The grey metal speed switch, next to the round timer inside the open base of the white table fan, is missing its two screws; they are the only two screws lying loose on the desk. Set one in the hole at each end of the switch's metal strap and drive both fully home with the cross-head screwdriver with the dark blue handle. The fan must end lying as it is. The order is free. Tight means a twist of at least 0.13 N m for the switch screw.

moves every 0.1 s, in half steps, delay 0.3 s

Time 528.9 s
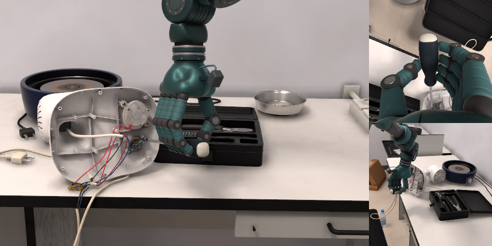C519 R502591498507598479412496452024t500477645i535519646m512519646r488518646l465516646

R493504496519492468500
R493504496519492468500
R495504496516492471500
R497502497512494480500
hold
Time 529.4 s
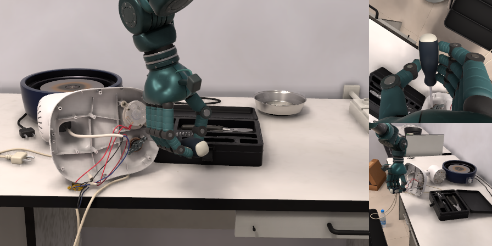C519 R501591497535594496419528448024t500477645i535519646m512519646r488518646l465516647

R500502500
hold
hold
hold
R499500502
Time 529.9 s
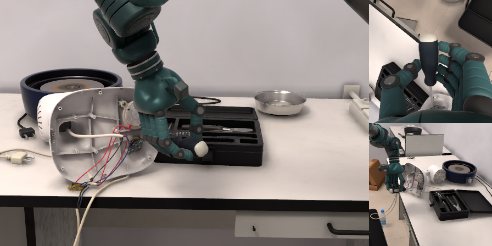C519 R500592497545589504425540447024t500477645i535519646m512519646r488518646l465516647

R499500504
hold
R499500502
R499500502
hold
hold
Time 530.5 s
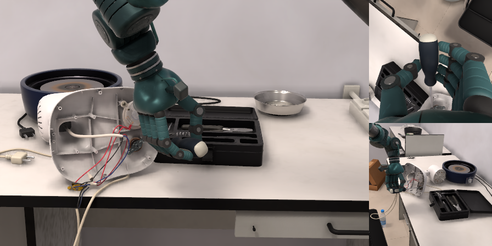C519 R500592497545589504425540447024t500477645i535519646m512519646r488518646l465516647

hold
R499500502
R499502502
hold
R498502501
R497500503496502505500
R499500504493502510500
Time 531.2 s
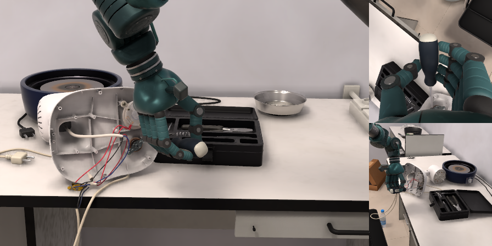C519 R500592498545589504425540447024t500477645i535519646m512519646r488518646l465516646

R501498504492502512500
R501498504492504514500
R501500504491504516500
R503498505491504518500
R501498504488504520500
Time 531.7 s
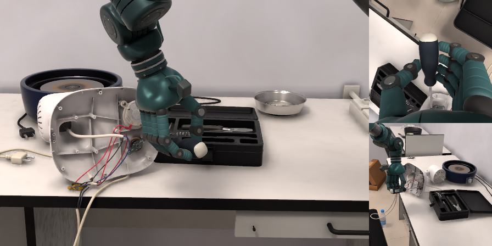C519 R500592498538592498421532447024t500477645i535519646m512519646r488518646l465516646

R503498505486506521500
R503498505485506523500
R503498505487506523500
R503500505487506523500
R503498505485506525500
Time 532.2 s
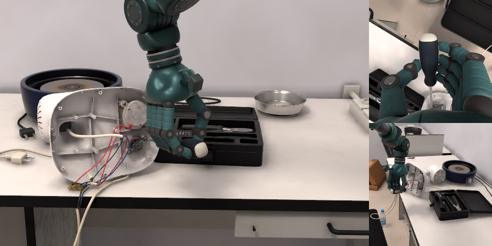C519 R501592498522597487415512449024t500477645i535519646m512519646r488518646l465516646

R503500505485506525500
R503500505487506523500
R503500505487506523500
R503500505485506523500
R505500505485504523500
